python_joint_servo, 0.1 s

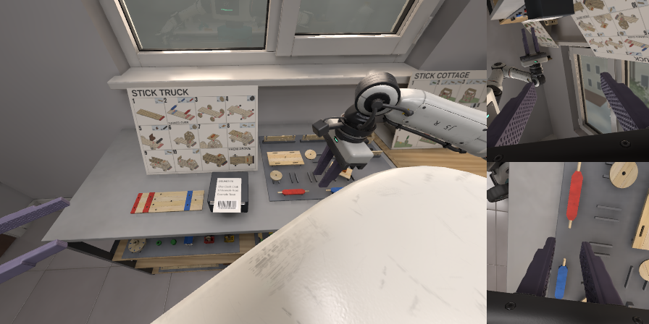R joints 122 109 -116 139 -93 99 -28, 248 -397 98, 1 2 -100, 86 -51 0, 34. L joints 40 67 -56 87 -13 74 -104, 431 196 183, 0 -100 0, 100 0 0, 89. Torso joints 267. Base. Head -33 49. Camera 135 -43 498, 55 -36 -75, -55 -84 0
right.servo_j([2.126, 1.903, -2.023, 2.422, -1.619, 1.732, -0.484])
right.gripper.move(0.034)
left.servo_j([0.707, 1.166, -0.977, 1.522, -0.234, 1.286, -1.807])
left.gripper.move(0.089)
torso.move(0.267)
base.move(0.000, 0.000, 0.000)
head.move(-0.578, 0.850)

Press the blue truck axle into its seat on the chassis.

right.servo_j([1.985, 2.079, -1.913, 2.365, -1.692, 1.725, -0.729])
left.servo_j([0.708, 1.166, -0.977, 1.522, -0.235, 1.286, -1.806])
